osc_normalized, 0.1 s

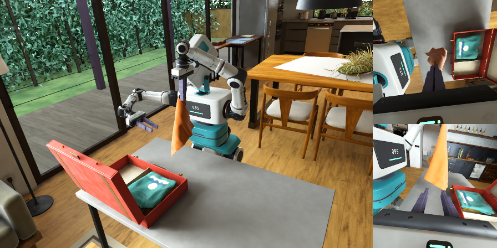R 365 -169 983, -3 97 -26, 100 3 0, 40. L 351 65 1212, 1 -9 -100, 100 3 0, 2. Base. Camera 1317 820 1672, -71 -55 -45, -58 81 -7

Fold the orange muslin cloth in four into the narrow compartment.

[0.000, 0.000, 0.000, 0.000, 0.000, 0.000, 0.37, 0.000, 0.000, 0.000, 0.000, 0.000, 0.000, 0.95, 0.000, 0.000, 0.000]
